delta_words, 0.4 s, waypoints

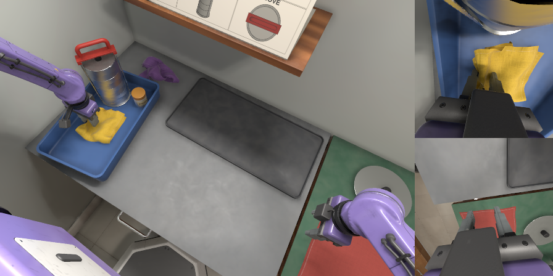R 303 646 83, -7 100 4, 47 0 88, 46. L -391 770 453, -10 99 4, 91 11 -40, 30. Base. Camera 798, 4 89 45, 100 -4 0

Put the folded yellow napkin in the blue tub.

R right 0 L left 17 up 4 away 7 tipaway 2 tipleft 4 B500500500
